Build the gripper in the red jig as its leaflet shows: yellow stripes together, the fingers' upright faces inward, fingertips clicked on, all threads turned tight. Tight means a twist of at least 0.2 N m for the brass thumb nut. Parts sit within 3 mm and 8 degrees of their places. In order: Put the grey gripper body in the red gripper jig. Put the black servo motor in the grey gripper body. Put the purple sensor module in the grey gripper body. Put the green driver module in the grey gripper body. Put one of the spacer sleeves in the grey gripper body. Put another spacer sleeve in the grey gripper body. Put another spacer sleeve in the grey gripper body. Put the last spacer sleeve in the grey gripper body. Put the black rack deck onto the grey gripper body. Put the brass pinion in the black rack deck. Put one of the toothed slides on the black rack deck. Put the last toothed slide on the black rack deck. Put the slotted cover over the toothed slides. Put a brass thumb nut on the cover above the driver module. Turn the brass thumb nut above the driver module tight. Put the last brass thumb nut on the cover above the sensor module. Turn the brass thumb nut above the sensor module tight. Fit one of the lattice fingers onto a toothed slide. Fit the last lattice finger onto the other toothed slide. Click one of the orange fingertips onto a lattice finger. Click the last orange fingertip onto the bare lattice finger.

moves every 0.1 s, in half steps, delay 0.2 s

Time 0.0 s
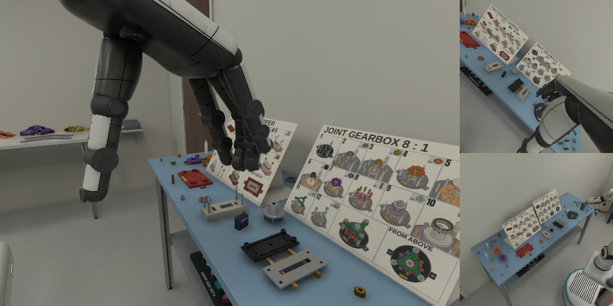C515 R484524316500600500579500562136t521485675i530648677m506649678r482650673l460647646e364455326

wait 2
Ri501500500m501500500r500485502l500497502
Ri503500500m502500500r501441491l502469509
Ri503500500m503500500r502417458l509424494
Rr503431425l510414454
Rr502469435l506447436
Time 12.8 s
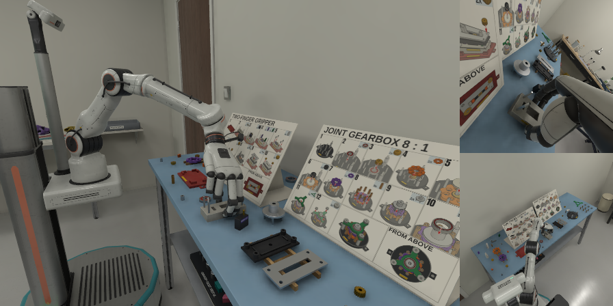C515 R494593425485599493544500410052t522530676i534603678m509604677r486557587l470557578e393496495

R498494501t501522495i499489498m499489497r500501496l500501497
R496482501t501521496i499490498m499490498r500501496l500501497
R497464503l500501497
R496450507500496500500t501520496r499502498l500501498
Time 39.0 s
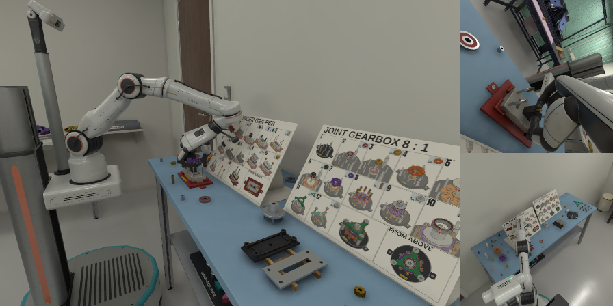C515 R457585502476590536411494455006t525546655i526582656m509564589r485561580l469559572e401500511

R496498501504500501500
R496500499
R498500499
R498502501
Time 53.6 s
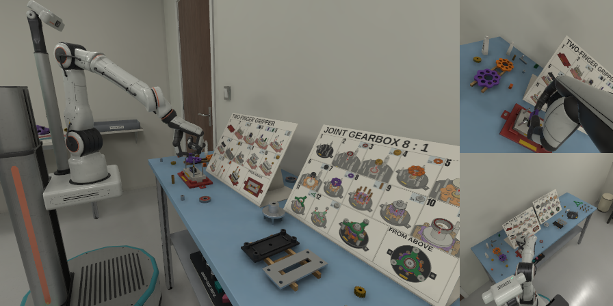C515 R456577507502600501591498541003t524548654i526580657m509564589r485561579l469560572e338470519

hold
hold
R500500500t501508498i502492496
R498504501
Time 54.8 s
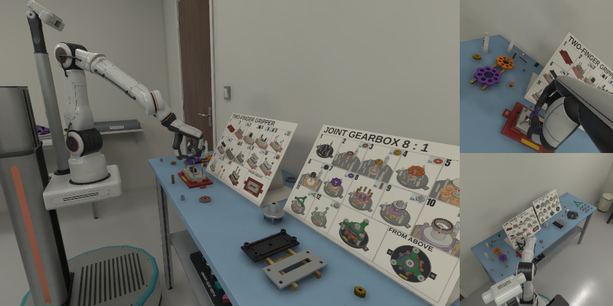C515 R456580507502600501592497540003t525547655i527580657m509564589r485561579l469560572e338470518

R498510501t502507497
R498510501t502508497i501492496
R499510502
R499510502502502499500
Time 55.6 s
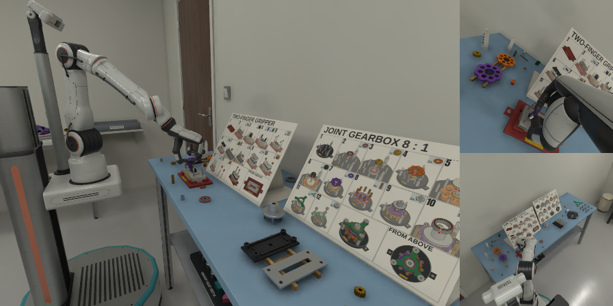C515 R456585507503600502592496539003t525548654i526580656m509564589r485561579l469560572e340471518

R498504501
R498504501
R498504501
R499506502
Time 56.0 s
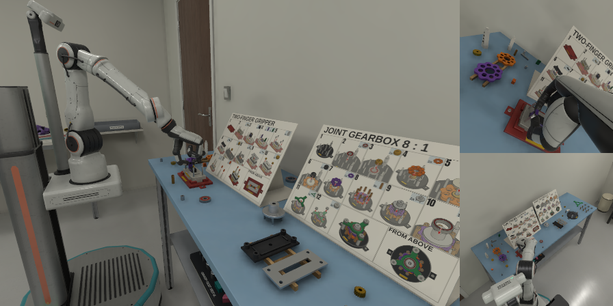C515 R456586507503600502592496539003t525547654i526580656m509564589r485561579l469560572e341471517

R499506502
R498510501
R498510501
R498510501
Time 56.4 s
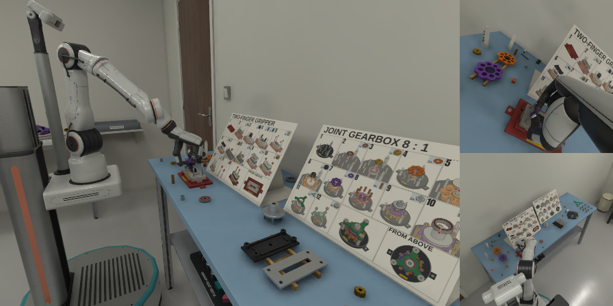C515 R456587507503600502592496539003t525548654i526580656m509564589r485561579l469560572e341471517

R498510501
R498508501
R498506501
R498506501
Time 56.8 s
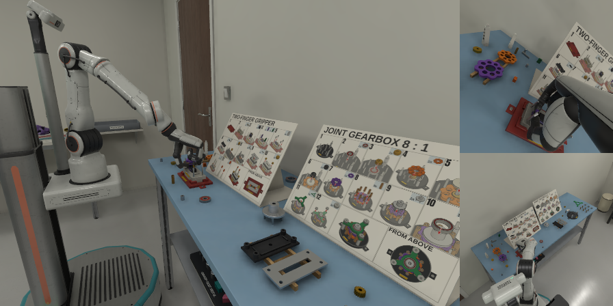C515 R456589507503600502592497539003t525548654i526580656m509564589r485561579l469560572e343471517

R498506501
R498504501
R498504501
hold
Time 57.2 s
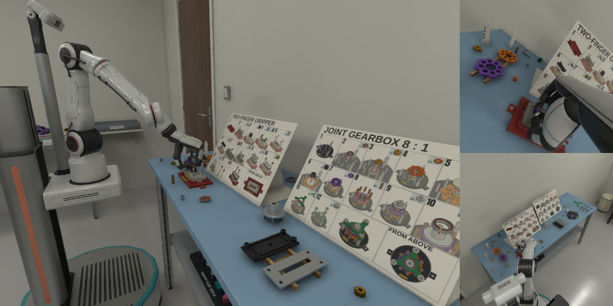C515 R456591507503600502592497539003t525548654i526580656m509564589r485561579l469560572e343471517

hold
R500498500
hold
R498500501
hold
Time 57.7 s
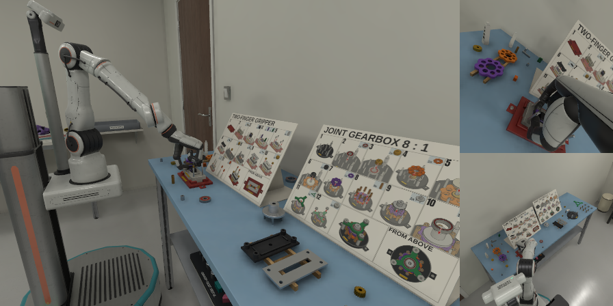C515 R456591507503600502592497539003t525547654i526580656m509564589r485561579l469560572e344471516

Rt501504499i501495498
Rt500501500i500499500
Rt500499500i500501500
R498502501t500498500i500501500
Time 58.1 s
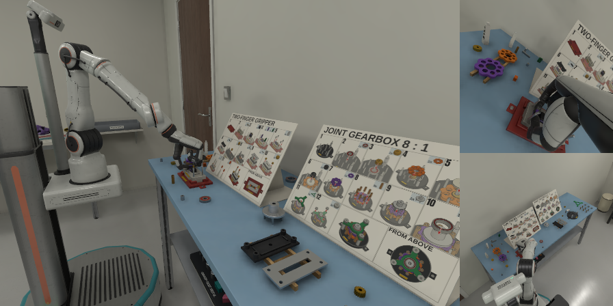C515 R456591507503600502592496539003t525547654i526580656m509564589r485561579l469560572e344471516

Rt501498500i500502500
Rt501497500i500503500
Rt501494501i499509500m500499505r501498503l500498503
Rt500493501i498510500m500498510r501499505l500497504
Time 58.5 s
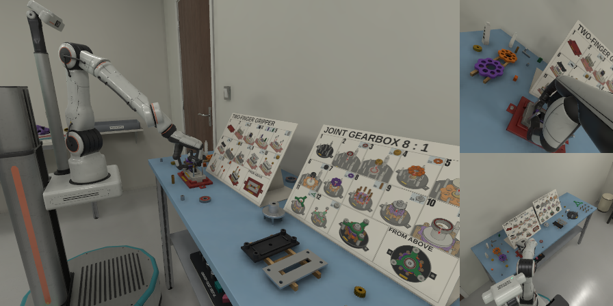C515 R456591507503600502592496539006t524546654i526582656m509564589r485561579l469560572e344471516

Ri498509500m500498510r501496507l500497508
Rt500495501m499500508r500498508l500500505
Rm499500506r499499506l501500503
Rt500501501i500498500m500500505r499500506l502499505
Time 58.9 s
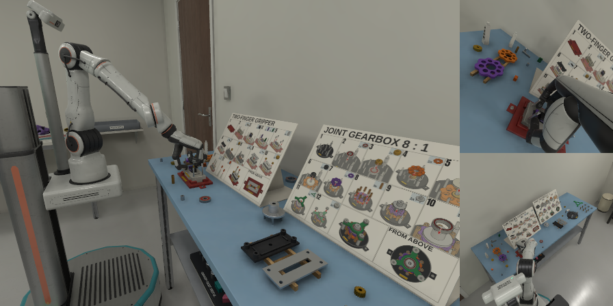C515 R456591507503600502592497539014t524541654i524592656m509562599r486559585l468556577e344471517

Rt500506500m500500502l502499504
Rt501510498i501495498m500501497r500501499l501500500
Rt501512497i501493497m500500495r500500496l501501496
R501496502t501508498m500500495r500500496
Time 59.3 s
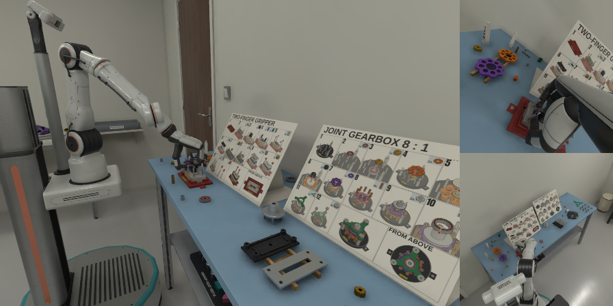C515 R456591507503600501592497539014t524541654i524592656m509561605r486557593l470556583e344471517

R501482502m500500496r500500496l501501497
R501474502t501503499i500498500m500500496r500501496l500501497
R500480500t501500501i500501502m500500496r500501496l500501497
Rt500497502i499503502m500500496r500501496l500501497
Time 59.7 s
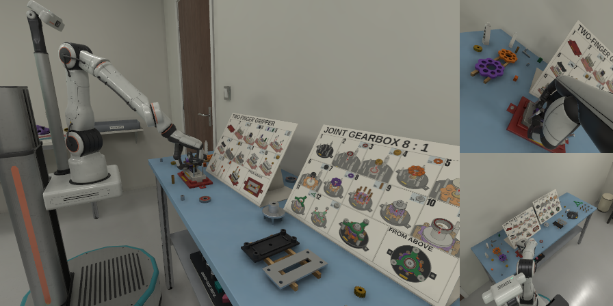C515 R456589507503600502592496539002t524551652i525587654m509562598r486557588l470557579e342471517

Rt500498501i500501501m500501498r500501497
R498496501t500494501i500501501m500501502r500501501l500499501
R498476501t500494501i500501501m500499511r500499510l501497509
R498454501t500493501i499502501
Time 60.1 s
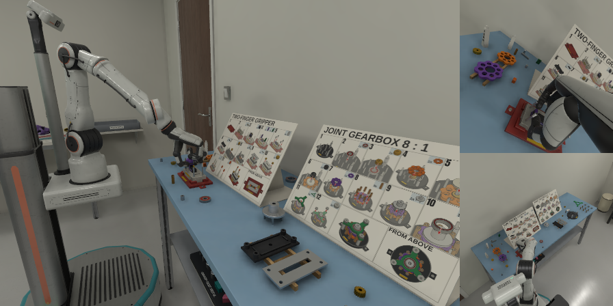C515 R456587507503600501592496539005t524549654i525589656m509562594r486558583l470558575e341471517

R498442501t501489501i499507500m500500508
R500438500t500487502i499508500l500500502
R510426505501504502500t500492500
R523410514501508502500t500499499
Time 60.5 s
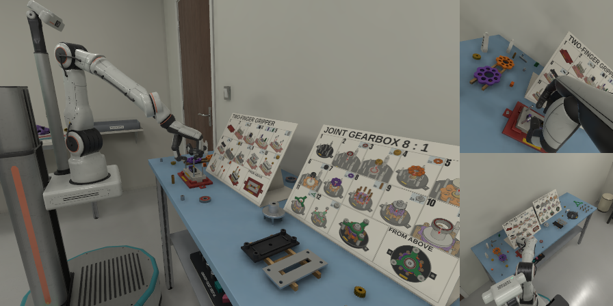C515 R456579507504600501592496539014t524541655i524592657m509561605r486557593l470555584e337470519

R543402525499514504500t500503499
R560396535499518504500
R568402543501522504500
R571406546503526503500
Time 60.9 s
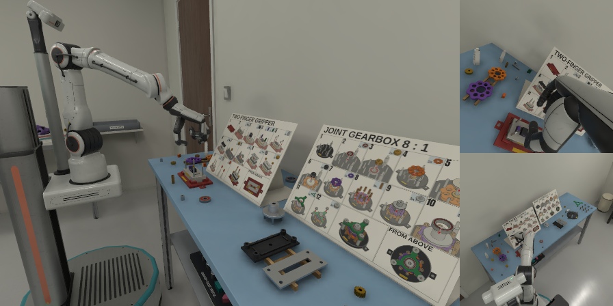C515 R461561510503600501594497533024t524534655i524598657m509562606r486557594l470555585e333470520

R572406548502528501500
R574408549502528501500
R573422552502530499500
R574438556502534499500
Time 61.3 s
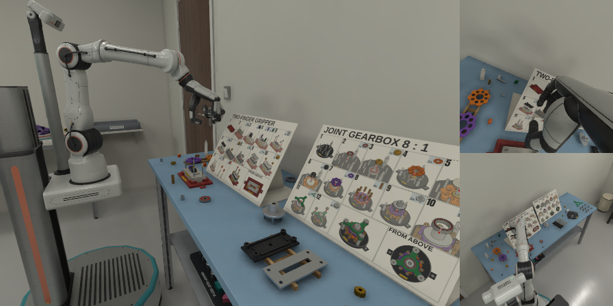C515 R476540520499600502599500515023t524535655i524598657m509562606r486557594l470555585e342471519

R580462562501540498500
R587488565499544498500
R587512563498544499500
R582524556498540499500
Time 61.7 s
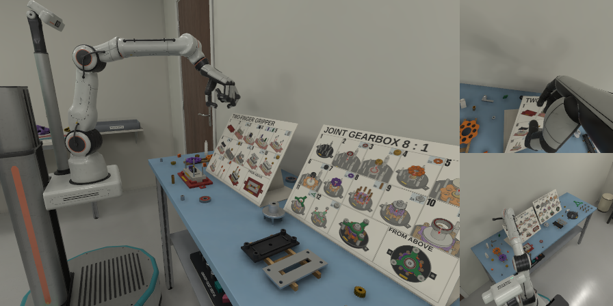C515 R493526532499600504599501489023t524535655i524598657m509562606r486557594l470555585e357473521

R575534551498536499500
R571538546498534499500
R564540542498530499500
R556542536498526499500
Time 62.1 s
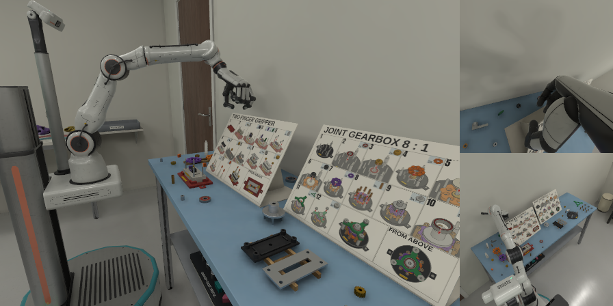C515 R511530545500600502591501459023t524535655i524598657m509562606r486557594l470555585e379482529

R549544532498522501500
R534546524498516501500
R521552515498510501500
R507554504500504500500
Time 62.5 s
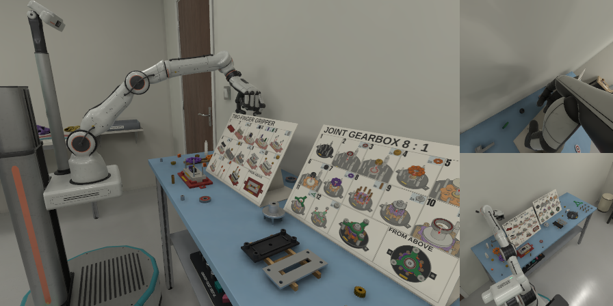C515 R524539553500600501581500441023t524535655i524598657m509562606r486557594l470555585e397499539

R502560499
R499560498
R498562499
R498564499
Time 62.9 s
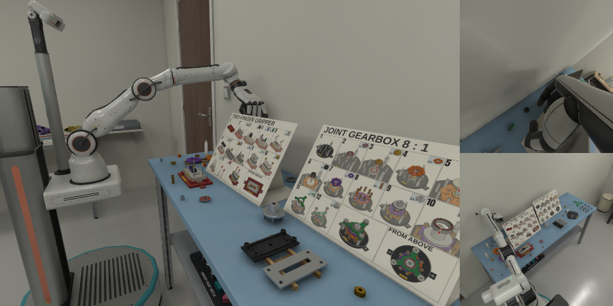C515 R527551555500600500577500437023t524535655i524598657m509562606r486557594l470555585e400503541

R498562499
R498562501
R498560501
R498552499
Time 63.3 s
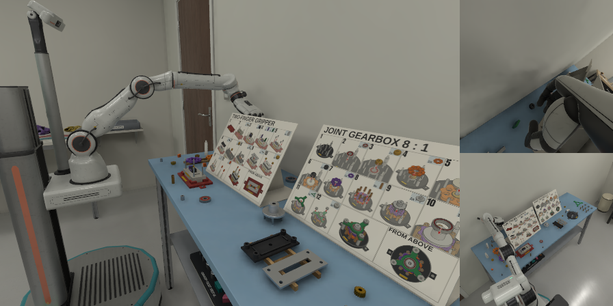C515 R527565555500600500578500437023t524535655i524598657m509562606r486557594l470555585e399501540

R498540499
R499520498
R499506498
hold
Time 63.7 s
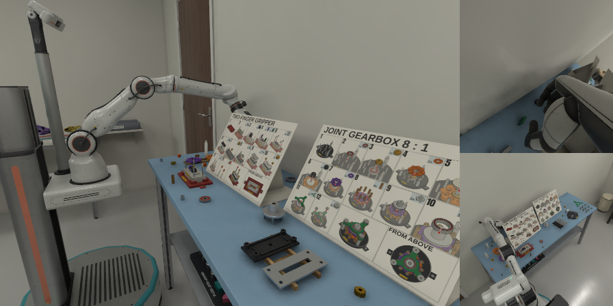C515 R527578556500600500578500437023t524535655i524598657m509562606r486557594l470555585e400502540

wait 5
R496498499
hold
hold
hold
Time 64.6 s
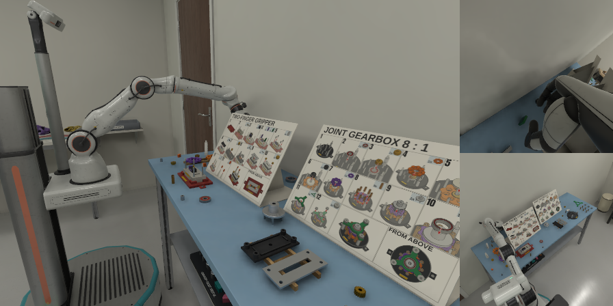C515 R527578555500600500578500437023t524535655i524598657m509562606r486557594l470555585e399502540

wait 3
R499516502
R498536507
R498558507
R497562505499500498500
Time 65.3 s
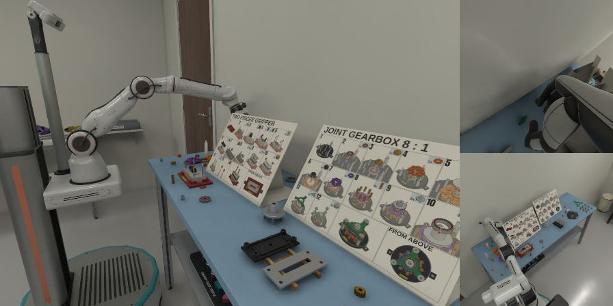C515 R527579556500600500578500437023t524535655i524598657m509562606r486557594l470555585e400502540

R496556501
R498534501
R499516498
hold
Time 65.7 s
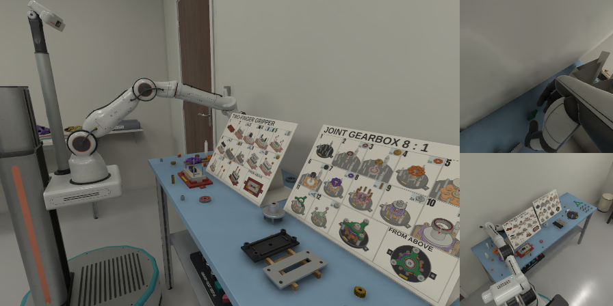C515 R526593557500600500578500437023t524535655i524598657m509562606r486557594l470555585e401504542

hold
Rt500503500i500497500
Rt500508500i501491500
Rt500512500i501488500
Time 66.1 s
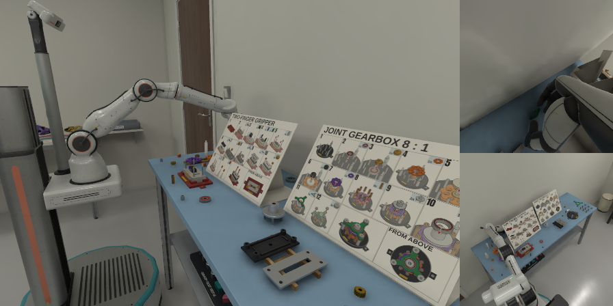C515 R527595557500600500578500437023t524535655i524598657m509562606r486557594l470555585e402505542

Ri501495500
Rt501506500i501495500
Rt500494499i500498499m500500499l500500499
Rt500496498i501494497m500500496r500500496l500501497
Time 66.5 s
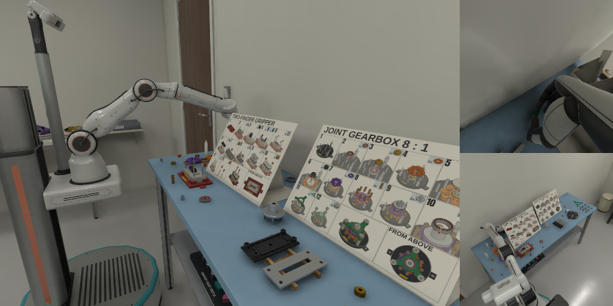C515 R526595557500600500578500437008t524546655i525589657m509562606r486557594l470555585e402505542

Rt500502496i501492495m500499495l501501496
Rt501509497i502490497m500500495r500500496l501501496
Ri501492498m500500495r500500496l501501496
Rm500500495r500500496
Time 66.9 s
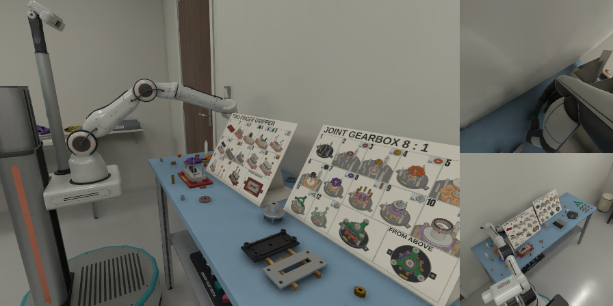C515 R526595557500600500578500437008t524543653i526584655m509561601r486557590l470556581e402505542

Rt501508498i501492497m500500496r500501496l501501497
Rm500500496r500501496l500501497
R498494499t501509497m500500496r499501496l500501497
R498482499m500500496r499501496l500501497
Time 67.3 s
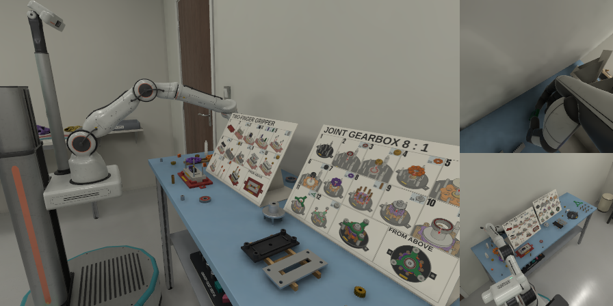C515 R526595557500600500578500437008t524543654i525583656m509561595r486558585l470557577e402505542

R498468501
R498452501t501508497m500502498r500502498l500501498
R500442500
R499436498
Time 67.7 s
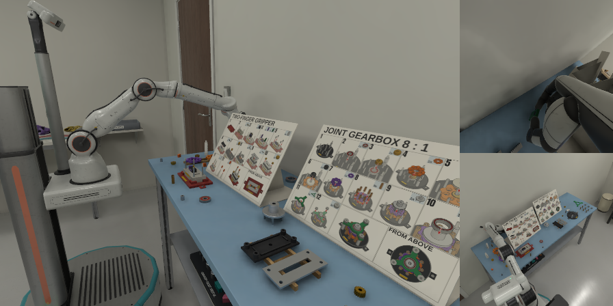C515 R526590557500600500578500437008t524544654i525583656m509562591r486559581l469559574e401504541

R498436499m500501499r499502499
R498430501
R500422500t501507498
R499420498
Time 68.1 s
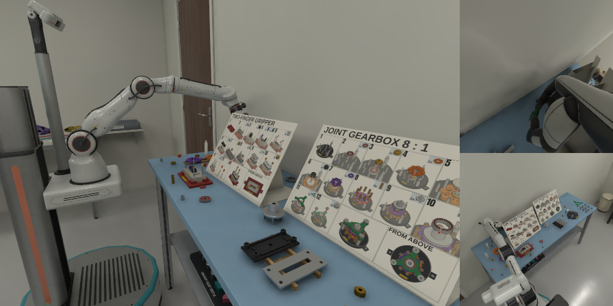C515 R527575557501600500578500437009t524544654i525583656m509564589r485561580l469559573e399501541

R498422499
R498424501
R498422501
R498422499
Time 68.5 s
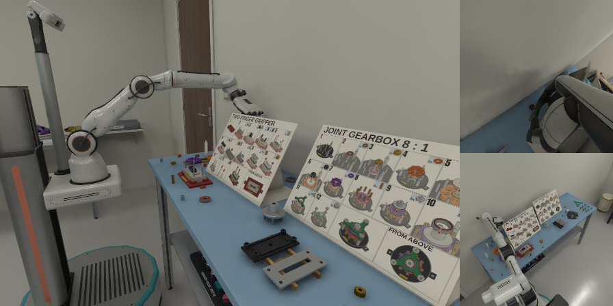C515 R527560557501600500578499437009t524543654i525583656m509564589r485561580l469559573e399501541

R496422499
R486428496500504500500
R471432492500510500500i501493497r500500499
R444438485498522499500
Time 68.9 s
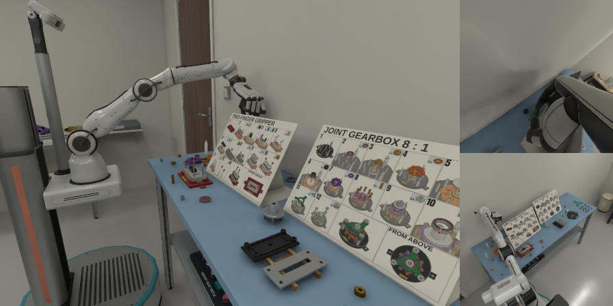C515 R527543557501600500577499437009t524543654i525583656m509564589r485561580l469559573e401504542

R421446479497532497500
R401456472497540497500
R389470467497546497500
R388484463496550499500
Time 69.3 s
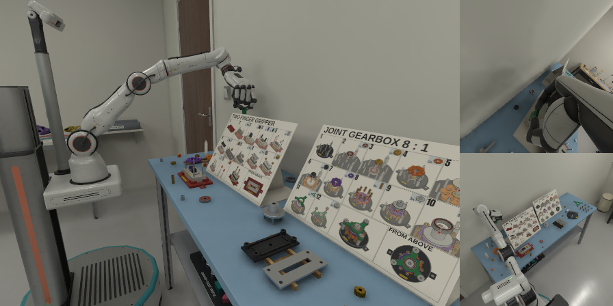C515 R514530553504600499564497424009t524543654i525583656m509564589r486561579l469559572e395497541

R389496461494552502500
R394508457497554503500
R401514453497556503500
R410522449497558505500
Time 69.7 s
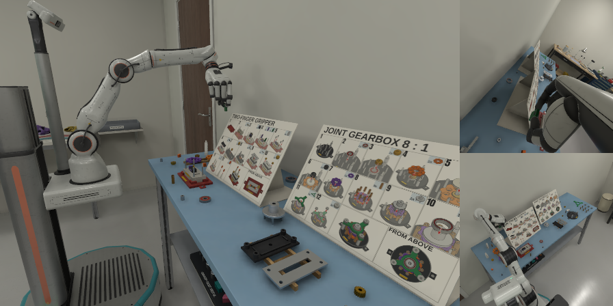C515 R491527545507600496532494405009t524543654i525583656m509564589r486561579l469559572e378484538

R420532444500558506500
R432540436502558506500
R440548430502558506500
R454552426502558506500
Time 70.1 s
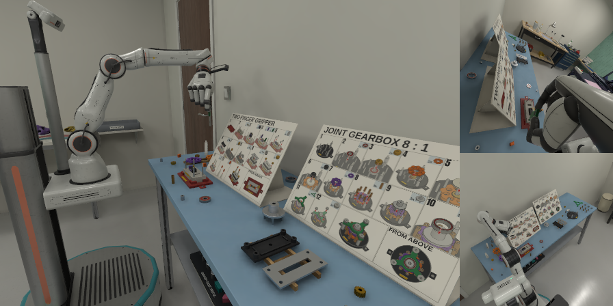C515 R473532534505600495490495401009t524543654i525583656m509564589r486561579l469559572e371479534

R463556423502558508500
R473560418502560508500
R480562416502558506500
R488568414499556504500
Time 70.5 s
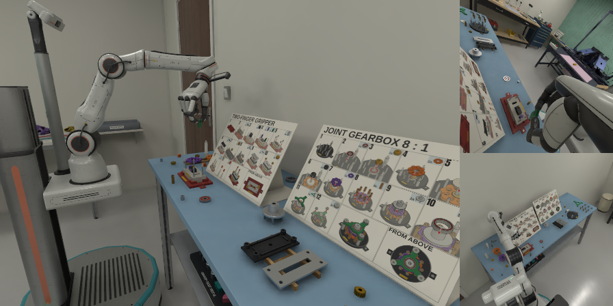C515 R464543518501600496449497414009t524543654i525583656m509564589r486561579l469559572e373480529

R492574415499554504500
R496584422501548504500
R499592430502540501500
R498592449501530502500
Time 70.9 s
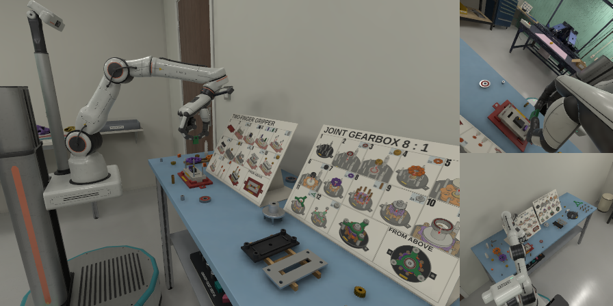C515 R462561499497600498416496445009t524543654i525583656m509564589r486561579l469559572e386486521

R497586468500520500500
R498566486
R498544494499502498500
R498522501
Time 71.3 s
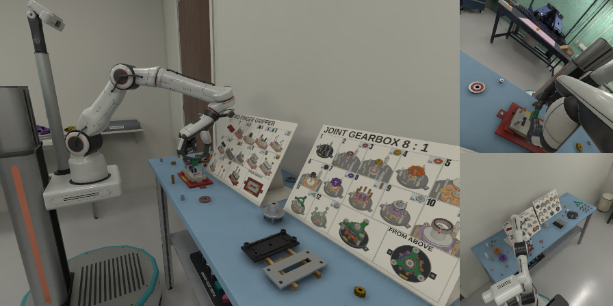C515 R462580491496600499409495460009t524543654i525583656m509564589r486561579l469559572e392492516

hold
hold
hold
hold
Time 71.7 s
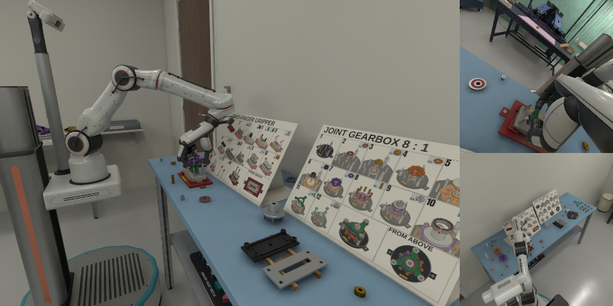C515 R462583491496600499408496460009t524543654i525583656m509564589r486561579l469559572e393492516

hold
Rt502506498
hold
hold
hold
